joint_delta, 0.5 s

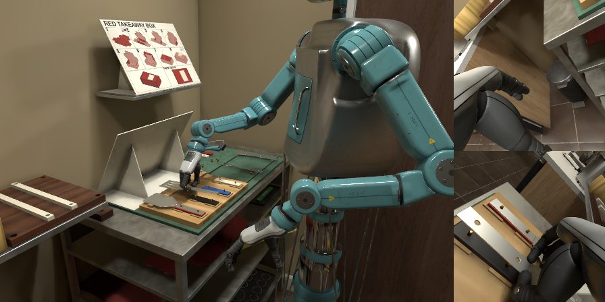R joints 31 16 -46 75 48 -54 -30, 465 -51 923, 0 0 -100, 50 87 0, 7, tips 18 31 106, 19 60 108, 7 44 68. L joints -34 29 2 118 15 -44 17, 270 330 904, 0 0 -100, -100 0 0, 96, tips 15 12 123, 21 -106 124, 4 -106 125. Torso joints 500. Base. Camera 347 1008 1432, -1 -95 -32, -100 1 0

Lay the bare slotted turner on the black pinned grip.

R480497493494468548495496t500502498i501496499m500500500 B500500500
